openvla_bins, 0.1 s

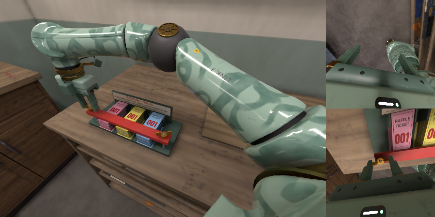R -269 -9 452, 0 75 66, 94 22 -25, 45. L -436 362 86, 0 75 66, 80 -40 45, 110. Base. Head -37 41. Camera 386, 0 -75 -66

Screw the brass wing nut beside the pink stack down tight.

128 128 128 128 130 129 81 128 128 128 128 128 128 255 128 128 128 128 128
